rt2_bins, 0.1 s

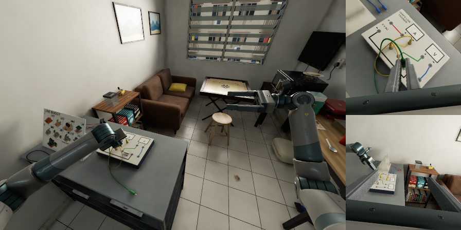R 647 -342 473, 46 88 -16, 89 -46 2, 128. L 678 263 188, 54 11 -84, 49 -84 21, 11. Base. Camera 143 -10 767, 81 -8 -59, -10 -99 0

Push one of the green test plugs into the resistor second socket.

0 128 128 128 128 128 128 0 135 132 117 139 120 126 255 128 128 128
